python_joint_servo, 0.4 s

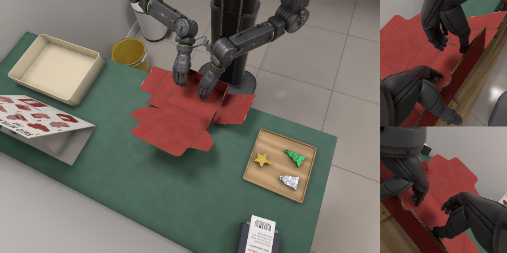R joints 6 34 -66 120 -25 -69 70, 342 -53 61, 18 5 -98, 97 14 18, 40, tips 12 15 105, 17 68 105, 3 67 105, -10 68 102, -23 70 92. L joints -13 12 -35 114 -3 -68 17, 319 37 22, -15 1 -99, -92 37 14, 81, tips 14 11 103, 18 -89 104, 2 -92 105, -10 -90 102, -23 -87 86. Torso joints 847. Base. Camera 778 244 869, -29 -22 -93, -40 91 -9
right.servo_j([0.102, 0.586, -1.156, 2.099, -0.428, -1.203, 1.213])
right.gripper.move(0.040)
right.move_thumb(0.012, 0.015, 0.105)
right.move_index(0.017, 0.068, 0.105)
right.move_middle(0.003, 0.067, 0.105)
right.move_ring(-0.010, 0.068, 0.102)
right.move_little(-0.023, 0.070, 0.092)
left.servo_j([-0.219, 0.214, -0.612, 1.984, -0.049, -1.185, 0.297])
left.gripper.move(0.081)
left.move_thumb(0.014, 0.011, 0.103)
left.move_index(0.018, -0.089, 0.104)
left.move_middle(0.002, -0.092, 0.105)
left.move_ring(-0.010, -0.090, 0.102)
left.move_little(-0.023, -0.087, 0.086)
torso.move(0.847)
base.move(0.000, 0.000, 0.000)

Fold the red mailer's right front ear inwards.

right.servo_j([-0.002, 0.624, -1.096, 2.058, -0.788, -1.079, 1.393])
right.gripper.move(0.048)
right.move_thumb(0.013, 0.007, 0.104)
right.move_index(0.017, 0.067, 0.105)
right.move_middle(0.003, 0.067, 0.106)
left.servo_j([-0.206, 0.177, -0.629, 1.943, -0.124, -1.226, 0.318])
left.move_thumb(0.012, 0.009, 0.103)
left.move_middle(0.005, -0.095, 0.106)
left.move_little(-0.023, -0.088, 0.086)
